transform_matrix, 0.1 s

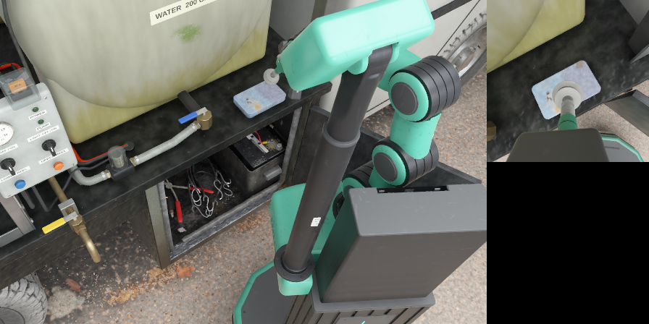R 456 177 689, 50 14 -85, 14 -99 -8, 40. Camera -468 379 1620, 57 -9 -82, -8 -100 6
matrix: 0.852 0.138 0.505 0.456 0.078 -0.987 0.137 0.177 0.517 -0.077 -0.852 0.689; gripper: 0.040

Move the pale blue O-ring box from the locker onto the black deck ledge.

matrix: 0.832 0.140 0.537 0.453 0.066 -0.986 0.155 0.176 0.551 -0.093 -0.829 0.696
